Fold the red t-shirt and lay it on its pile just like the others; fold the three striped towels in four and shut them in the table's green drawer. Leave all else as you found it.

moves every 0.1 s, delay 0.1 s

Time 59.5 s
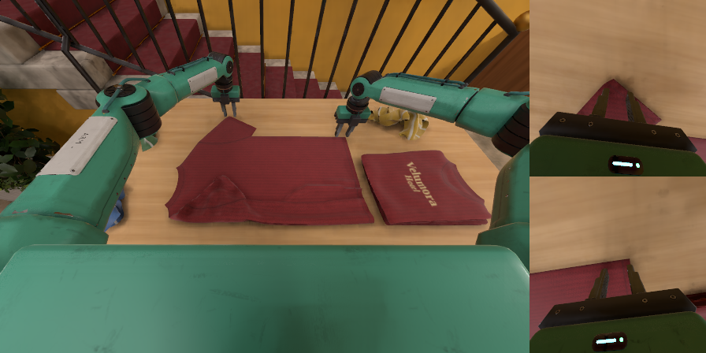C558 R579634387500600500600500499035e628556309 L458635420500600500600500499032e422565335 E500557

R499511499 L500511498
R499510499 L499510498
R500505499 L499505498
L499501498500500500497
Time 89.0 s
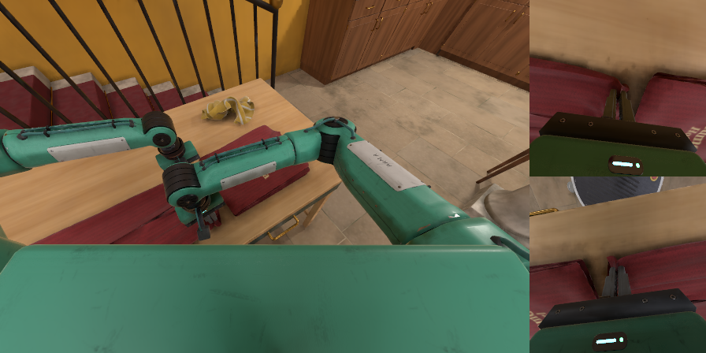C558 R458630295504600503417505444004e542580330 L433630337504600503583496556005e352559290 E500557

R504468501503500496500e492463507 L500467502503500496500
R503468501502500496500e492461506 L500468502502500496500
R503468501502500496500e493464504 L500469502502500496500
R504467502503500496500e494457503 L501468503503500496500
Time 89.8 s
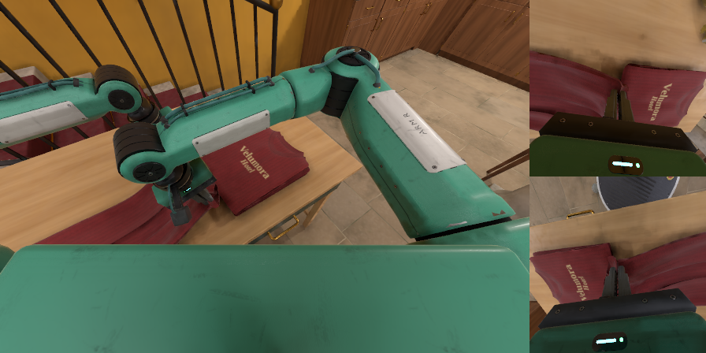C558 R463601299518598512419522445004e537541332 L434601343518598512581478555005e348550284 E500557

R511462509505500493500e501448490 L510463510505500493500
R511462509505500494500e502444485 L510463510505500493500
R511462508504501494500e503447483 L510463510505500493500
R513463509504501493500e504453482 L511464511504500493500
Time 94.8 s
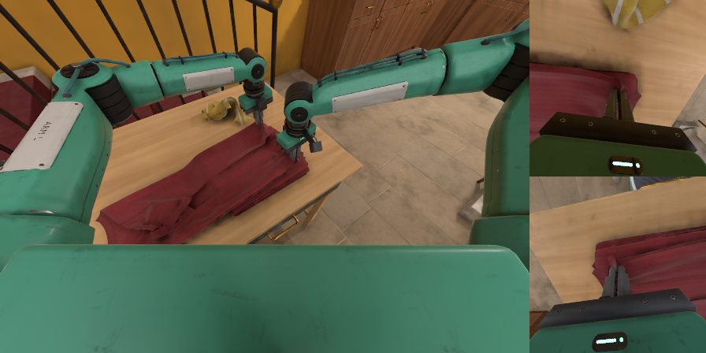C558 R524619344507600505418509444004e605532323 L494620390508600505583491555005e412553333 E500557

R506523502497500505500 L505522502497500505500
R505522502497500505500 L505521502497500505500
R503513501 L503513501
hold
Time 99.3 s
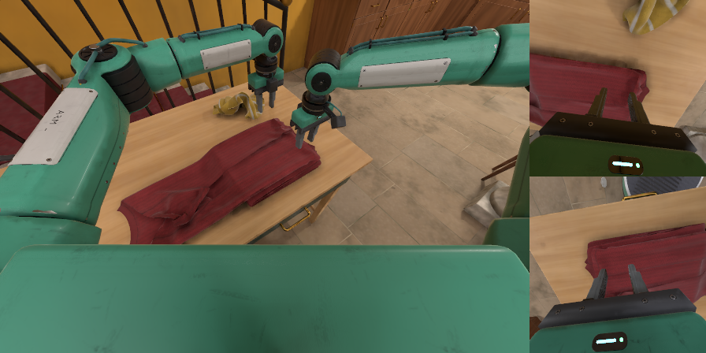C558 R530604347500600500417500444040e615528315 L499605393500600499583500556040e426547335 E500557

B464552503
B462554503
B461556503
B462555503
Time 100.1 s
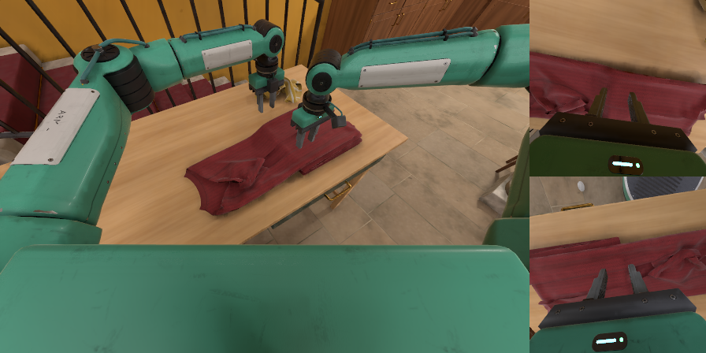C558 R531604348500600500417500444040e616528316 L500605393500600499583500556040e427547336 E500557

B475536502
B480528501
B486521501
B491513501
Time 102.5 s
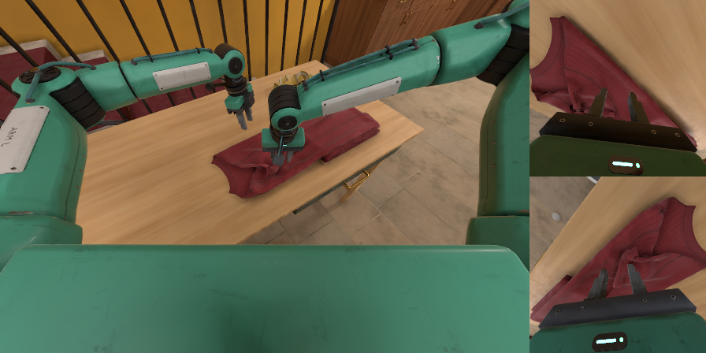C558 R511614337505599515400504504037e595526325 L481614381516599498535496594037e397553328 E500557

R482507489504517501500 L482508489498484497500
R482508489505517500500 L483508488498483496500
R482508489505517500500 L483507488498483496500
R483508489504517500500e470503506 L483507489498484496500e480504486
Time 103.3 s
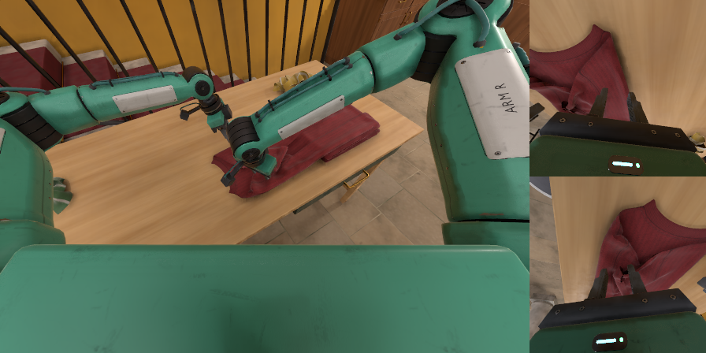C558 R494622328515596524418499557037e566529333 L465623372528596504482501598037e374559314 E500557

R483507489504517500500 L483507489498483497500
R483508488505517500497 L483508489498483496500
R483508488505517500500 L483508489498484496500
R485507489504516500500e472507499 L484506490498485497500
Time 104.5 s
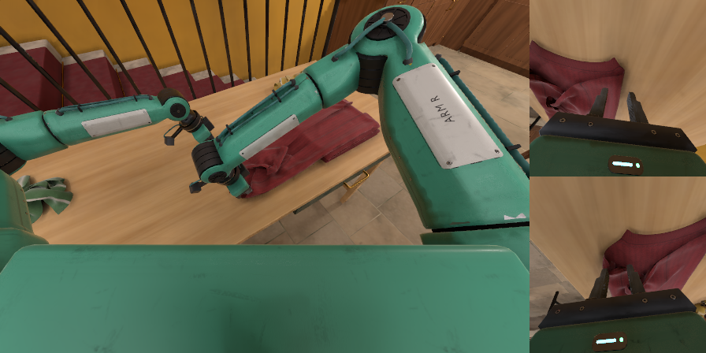C558 R483628321524594525445491583034e549534333 L453628366534593511448509585037e362562303 E500557

R503499500 L502499500
hold
L502499500
hold
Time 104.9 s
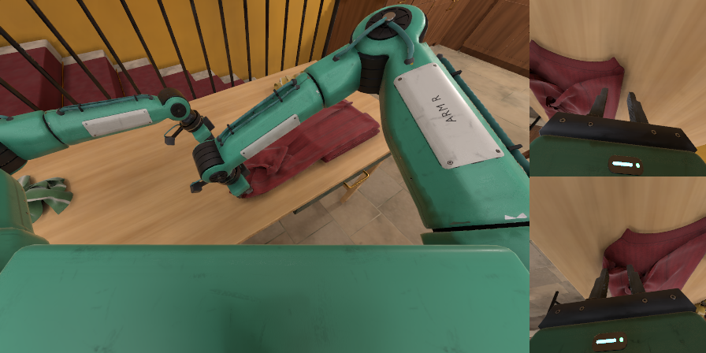C558 R484627321524594525445491583034e549534333 L454628366534593511448509585037e362563303 E500557

hold
R503507493499495498506 L499509495
R506515487498490497500 L497517491
R505515489498492498500 L498516493e499505498
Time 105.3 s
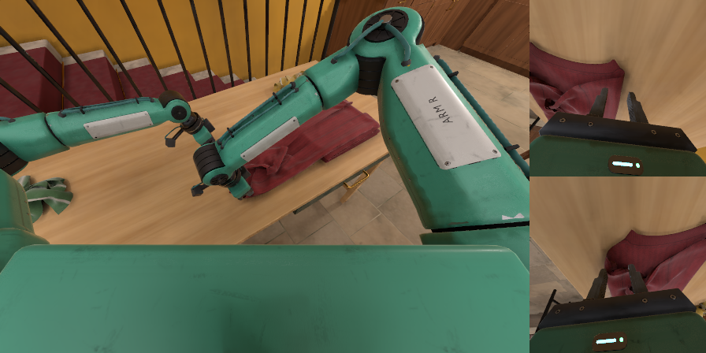C558 R485631319525593526439494579040e548536333 L453632364534593511448509585037e362564302 E500557

R502511495 L500510497e501501501
R501510498 L501507499
R501510499 L501508499
R501509500 L501508499
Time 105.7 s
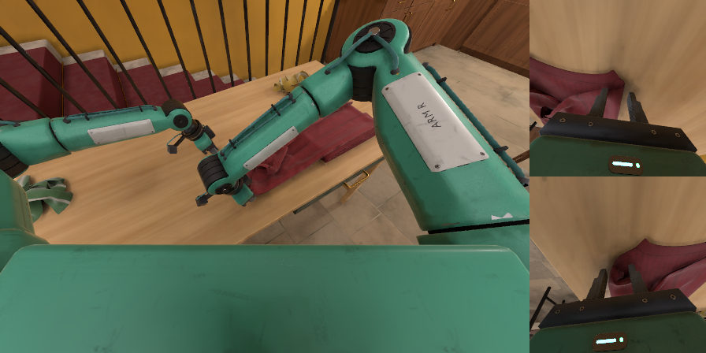C558 R485635318524594525437495577040e547538334 L453636364534593511448508585037e362565302 E500557

R501508500 L501507499
R501505499
hold
hold
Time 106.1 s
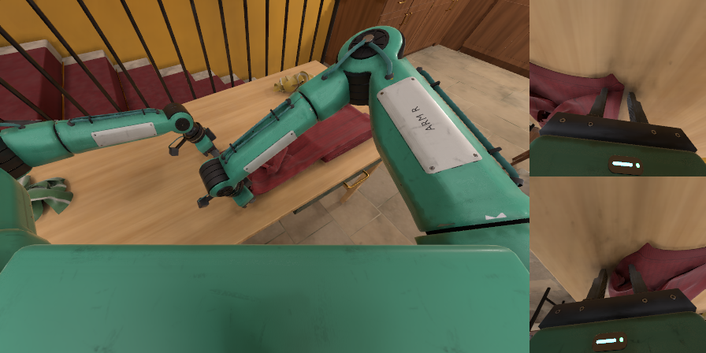C558 R485638318524593526437495578040e547541334 L453639364534593512448508585037e362566303 E500557

hold
R500502500500500500493 L501501499500500500494
R500502501500500500487 L502502498500500500488
R500502501 L502501497
R500502501499500500493 L503501496499500500494
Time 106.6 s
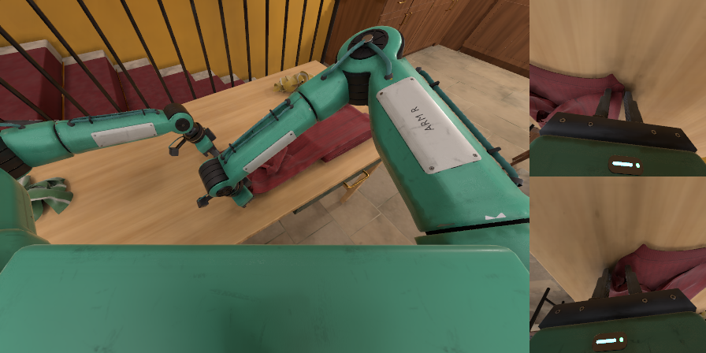C558 R484638318524593526437495578027e546541334 L453639364534593512448508585025e362566303 E500557

R500502502 L503501496
R501502502500500500493 L503501497500500500493
R500503502 L503501496
R500503501499500500495 L502502497500500500496
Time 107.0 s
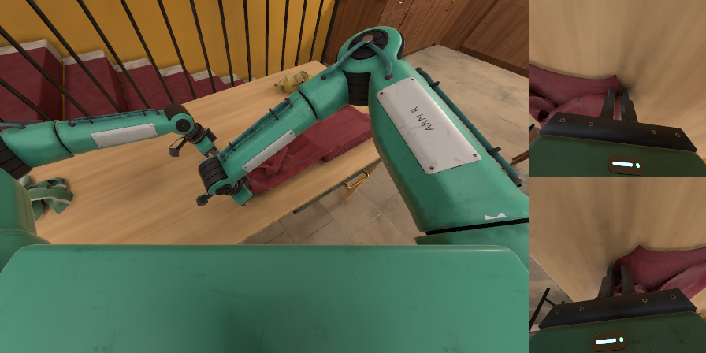C558 R484638319524594526437495578013e546541334 L453639363533593512448508585013e362566303 E500557

R500503502 L502502497
R501503502 L502502497499500500495
R500503502500500500495 L502502497
R500503502 L502503498
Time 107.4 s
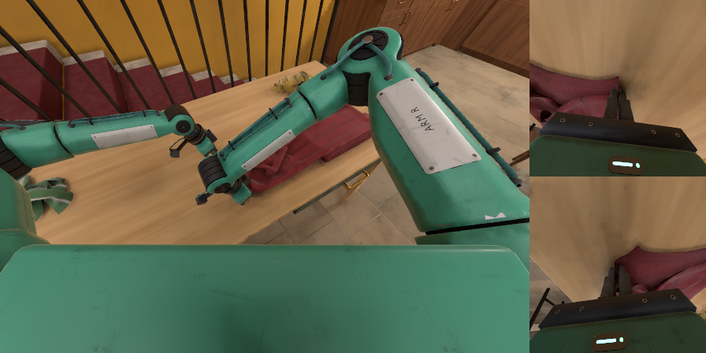C558 R483638320524594526437495577007e546541334 L454639362534593511448508585004e362566303 E500557

hold
hold
L501502498
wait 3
R503491501499500502500e508492500 L503491500499500503500
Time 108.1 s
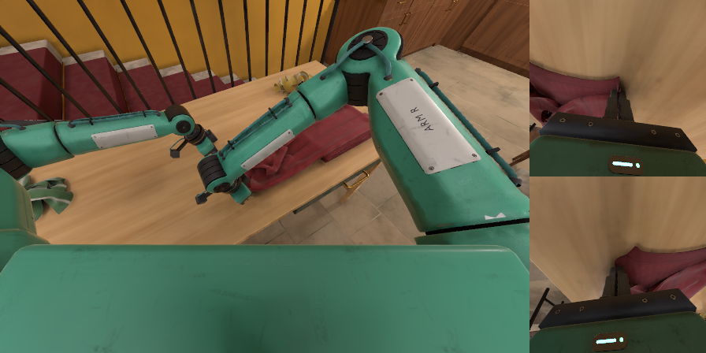C558 R483638321524594526437495577003e546541334 L454639362534593511448509585004e362566303 E500557

R505479502497500504500 L505479502497500505500
R507472501496500505500 L506470503497500505500
R507470500497500505500 L506469503497500505500
R506470500497500505500 L505470502497501505500e510482512
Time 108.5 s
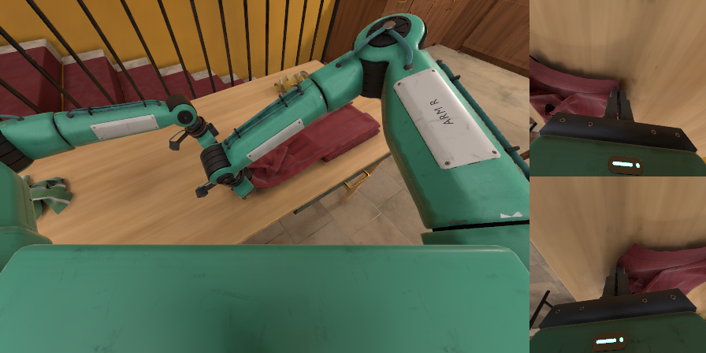C558 R485629321518596522437494578003e556535334 L456629362528596508447509584004e365561306 E500557

R505470500497500504500 L505471502497501505500
R506471501497500504500 L505471503497500505500
R505473501497500505500e523488497 L505473503497500505500
R504483500 L503483501
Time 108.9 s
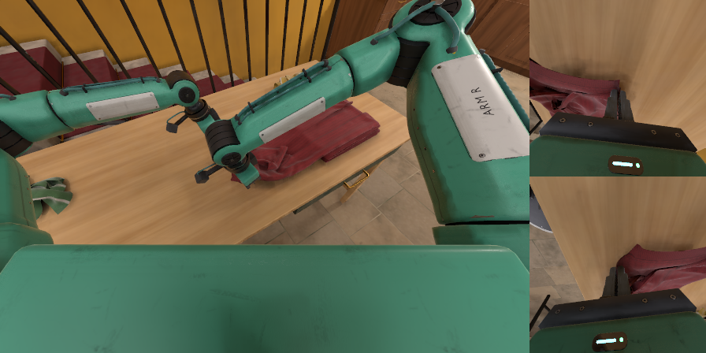C558 R487616322512598518437493578003e566529332 L458617364521598503447509584004e370553311 E500557

L502493499
L500499499
hold
hold
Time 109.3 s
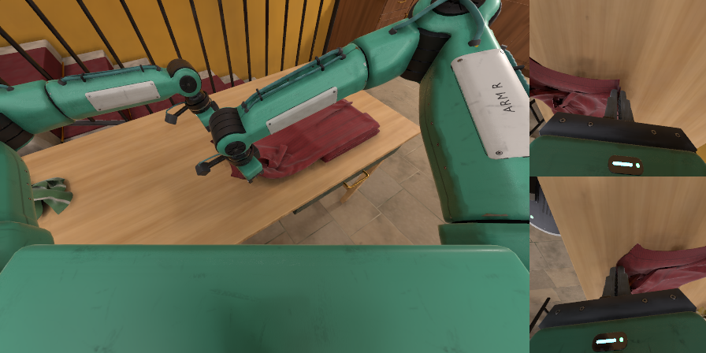C558 R488614322510598517437493578003e567528332 L458614364520598502447509584004e370553312 E500557

hold
hold
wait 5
R507485502498500503500 L507485503498500504500
R512471506496500506500 L513472508497501507500
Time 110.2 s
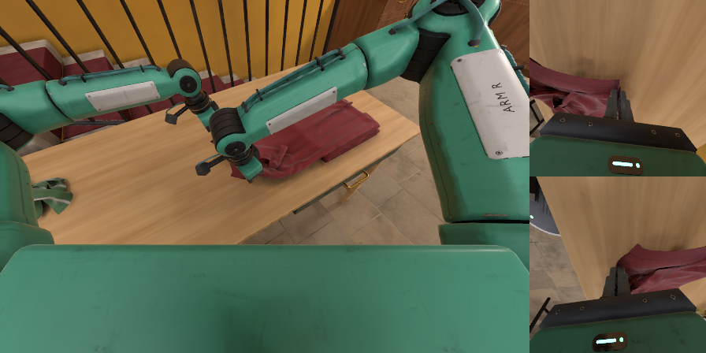C558 R488614322510598517437493578003e567528332 L458614364520598502447509584004e370553312 E500557

R517466509495500508500 L517465509496501508500
R516467508495499508500 L516466508495500508500
R514467508495499507500 L514466509496500508500
R513467508495500507500e533495489 L513467509496501507500e531478516
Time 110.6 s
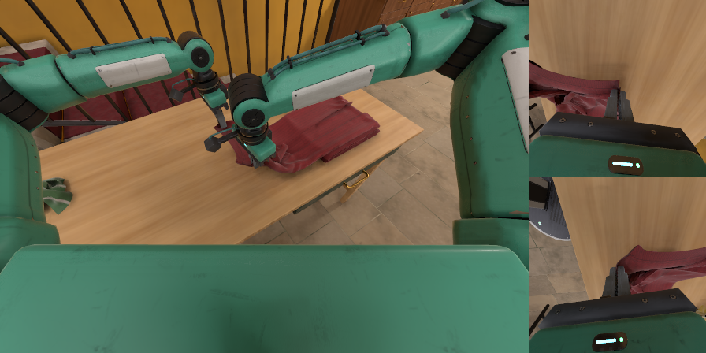C558 R493601326499599510438491578003e583525329 L464601368509599495447509584004e381546319 E500557

R513466508495500507500 L514467508496501507500
R515467508495500507500 L515467509496500508500
R519471510495500508500 L518471511495500509500
R521475513494500509500 L521475513494501509500
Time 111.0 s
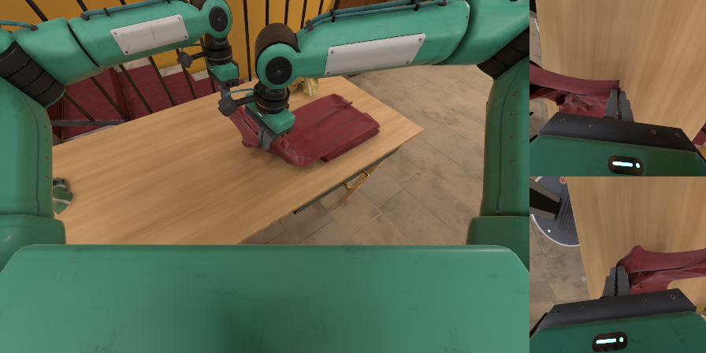C558 R500585330487599502438491578003e602524322 L471585373497599488446509584004e399535328 E500557

R523477514494499510500 L523477514494501510500e553481513
R523478514494499510500 L522477514495501510500e555474508
R523477513494500510500 L522477513495500510500e560472504
R520478511495500509500 L520478512495500509500e560477501
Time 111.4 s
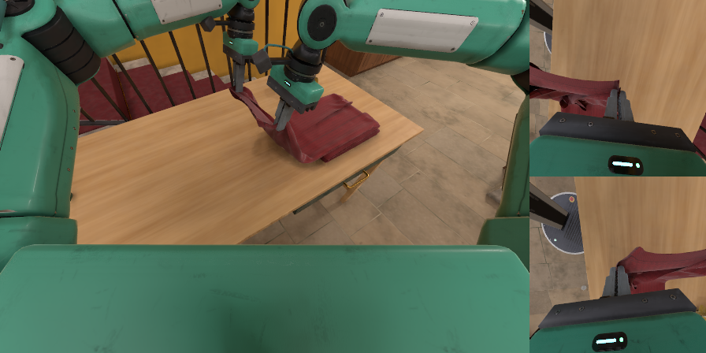C558 R508576336475597494439489578003e613528317 L479577379484597479446509584004e416527331 E500557

R512486507497500505500 L512485507e539488501
L503495501500501502500
L496500499
hold
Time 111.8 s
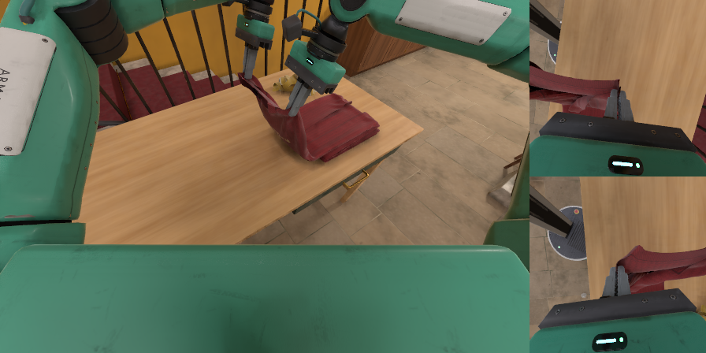C558 R514570339466594489440488579003e618531314 L485570382475594475446508584004e431520330 E500557

hold
hold
hold
L499499498
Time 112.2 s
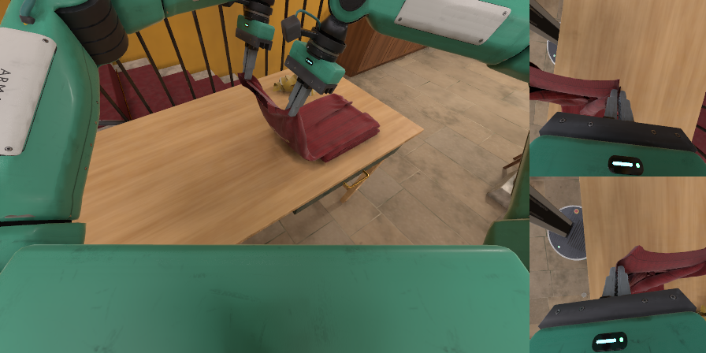C558 R514570339467594489440488579003e619531314 L485571382475594475446508584004e432520331 E500557

hold
hold
hold
hold
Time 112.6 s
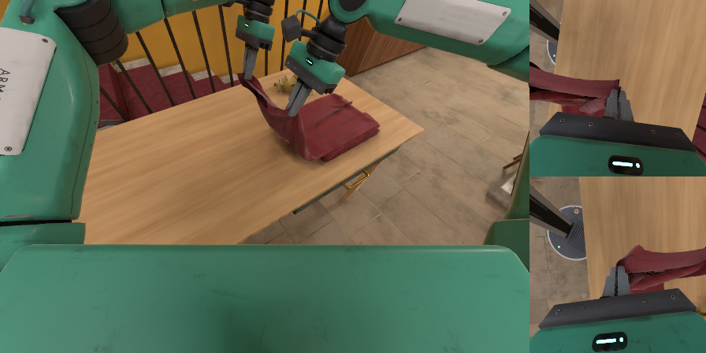C558 R514570339467594489440488579003e619531314 L485571382475594475446508584004e432520330 E500557

hold
B502496500
B508488500
B514479501
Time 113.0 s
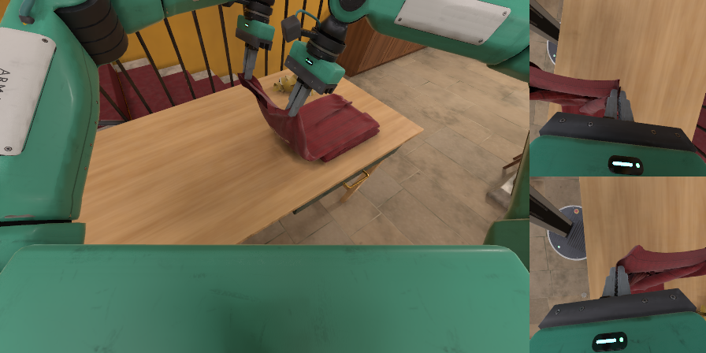C558 R514570339467594489440488579003e619531314 L485570382476594475446508584004e432520331 E500557

B520470501
B525461501
B529454501
B532450501
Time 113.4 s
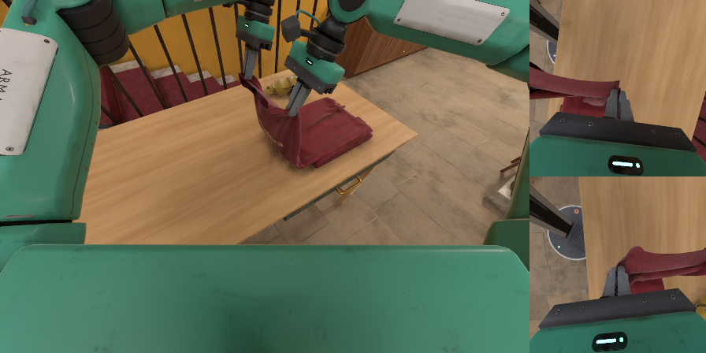C558 R514570340467594489440488579003e622531316 L485571383476594475446508584004e435520332 E500557

B535447501
B536446501
B535446501
B533448501
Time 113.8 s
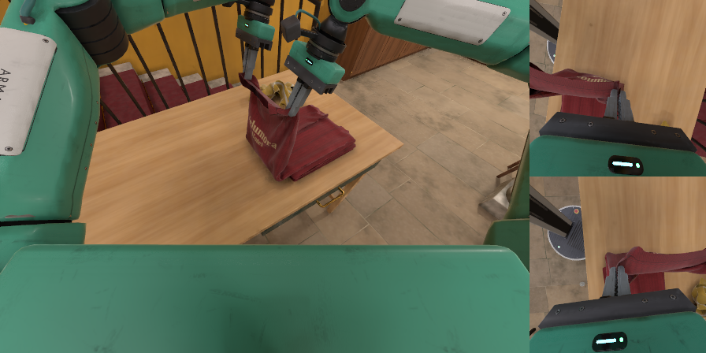C558 R514570340467594489440488579003e619531314 L485571382475594475446508584004e432520331 E500557

B531452501
B527459500
B522466500
B516474501
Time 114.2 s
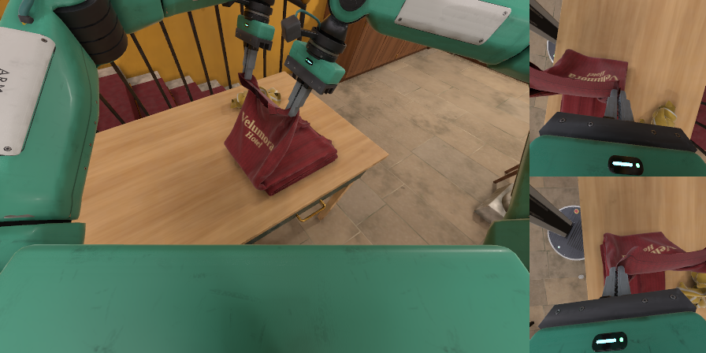C558 R514570339466594489440488579003e619531314 L485571382475594475446508584004e432520331 E500557

B510484501
B504494500
hold
hold
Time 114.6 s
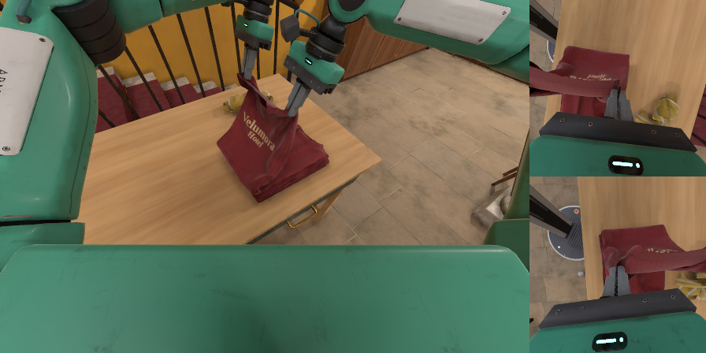C558 R513570339467594489440488579003e618530313 L485570382475594475446508584004e430520330 E500557

hold
hold
hold
hold
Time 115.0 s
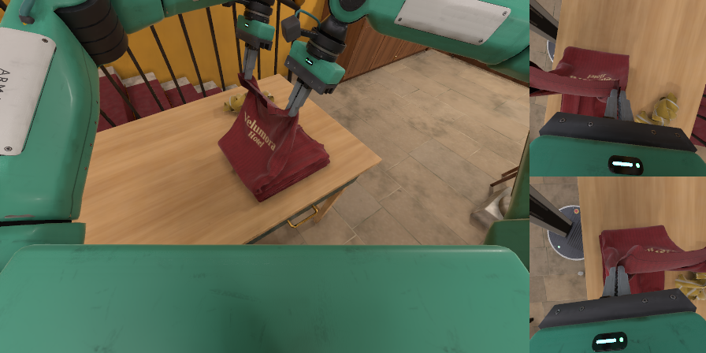C558 R514570339467594489440488579003e619531314 L485571382475594475446508584004e432520331 E500557

hold
hold
hold
hold
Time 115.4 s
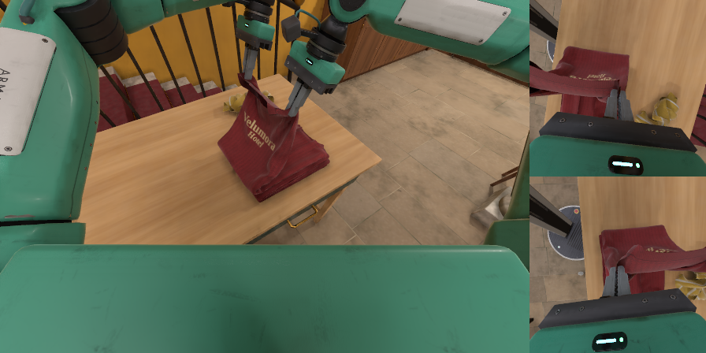C558 R514570339467594489440488579003e619531314 L485571382475594475446508584004e432520331 E500557

L499500498
R497499497 L497499497 B502500498
R495499496500499500500 L494499495500499500500 B503499496
R493499495 L492499494 B505499495
R492500493500498500500 L489499492500498500500 B507499493
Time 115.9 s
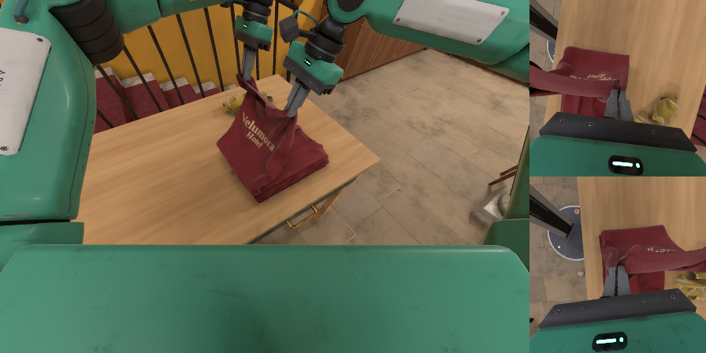C558 R512570338467594489439488579003e618531315 L483571381476594475445508583004e429520330 E500557

R490499492500498500500 L487499489 B508499491
R489499491500498500500 L485500488500498500500 B510498489
R488499488500498500500 L484499486500497500500 B511498488
R487499488500497500500 L483498485500497500500 B512498487
